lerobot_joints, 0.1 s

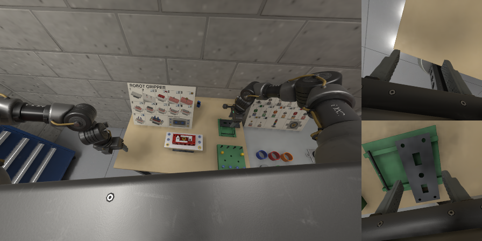R joints 75 36 -122 71 -47 0 -133, 528 -383 56, 0 0 -100, 99 -15 0, 69. L joints 82 49 -123 127 -60 -27 -17, 336 316 151, 0 0 -100, 0 -100 0, 76. Torso joints 914. Base. Camera 117 -4 794, 51 -3 -86, -6 -100 0
{"right_j1.pos": 74.6, "right_j2.pos": 36.4, "right_j3.pos": -121.9, "right_j4.pos": 71.1, "right_j5.pos": -47.3, "right_j6.pos": 0.4, "right_j7.pos": -133.1, "right_grip.pos": 63, "left_j1.pos": 82.1, "left_j2.pos": 48.7, "left_j3.pos": -123.3, "left_j4.pos": 127.4, "left_j5.pos": -59.7, "left_j6.pos": -27.0, "left_j7.pos": -17.2, "left_grip.pos": 69, "t1.pos": 914.4, "forward.pos": 0.0, "left.pos": 0.0, "turn_left.pos": 0.0}

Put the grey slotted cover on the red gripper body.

{"right_j1.pos": 71.6, "right_j2.pos": 34.7, "right_j3.pos": -122.1, "right_j4.pos": 66.9, "right_j5.pos": -45.0, "right_j6.pos": 0.9, "right_j7.pos": -134.1, "right_grip.pos": 63, "left_j1.pos": 82.1, "left_j2.pos": 48.7, "left_j3.pos": -123.3, "left_j4.pos": 127.4, "left_j5.pos": -59.8, "left_j6.pos": -27.0, "left_j7.pos": -17.2, "left_grip.pos": 69, "t1.pos": 914.5, "forward.pos": 0.0, "left.pos": 0.0, "turn_left.pos": 0.0}
